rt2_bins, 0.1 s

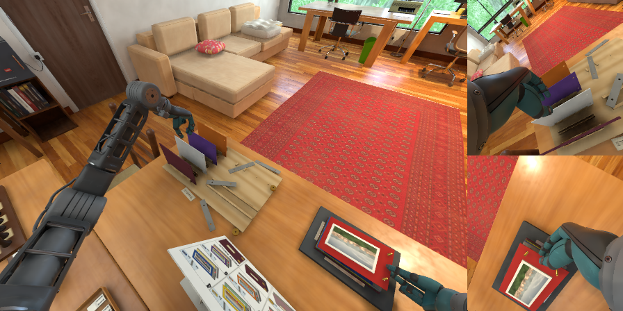R 487 -372 58, 46 75 -48, -4 -52 -85, 0, tips 15 41 124, 23 54 126, 7 51 126, -11 43 55. L 665 407 194, -8 1 -100, -95 31 8, 20, tips 15 -30 125, 24 -64 125, 6 -65 125, -10 -40 66. Base. Camera 233 28 667, 62 24 -75, 36 -93 0

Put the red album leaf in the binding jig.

0 128 128 127 127 129 128 255 129 122 130 129 131 129 128 131 130 128 128 128 128 128 128 128 128 128 202 128 128 128 128 128 128 128 128 128 128 128 128 128 128 128
